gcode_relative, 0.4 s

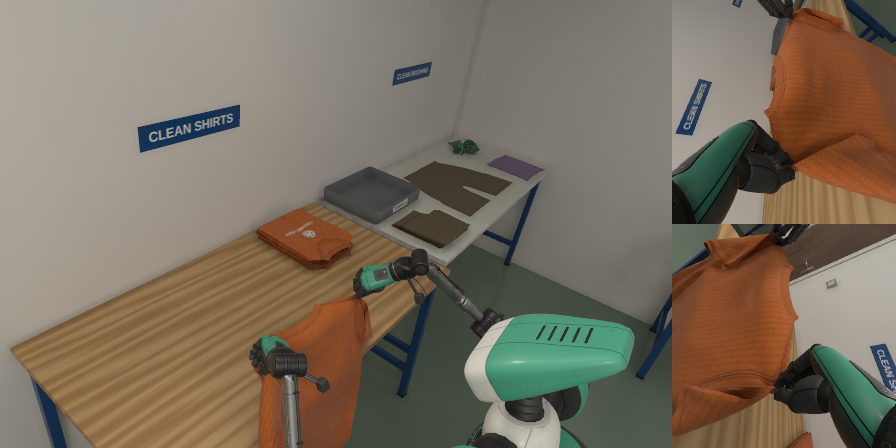R 620 -197 1029, 47 -15 -87, 50 85 13, 0, tips 15 43 125, 21 55 127, 5 43 123, -12 47 122, -28 49 110. L 622 213 1028, 47 16 -87, -50 86 -11, 0, tips 14 -38 125, 20 -52 126, 4 -50 127, -12 -47 122, -27 -49 110. Base. Camera 43 823 1964, 49 -71 -51, -78 -62 11

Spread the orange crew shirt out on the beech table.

T1 G91 G1 X15.9 Y0.5 Z-23.9 A-0.1 B0.9 C0.0 S0.2
T2 G91 G1 X15.4 Y0.3 Z-23.9 A0.0 B1.1 C-0.1 S0.0
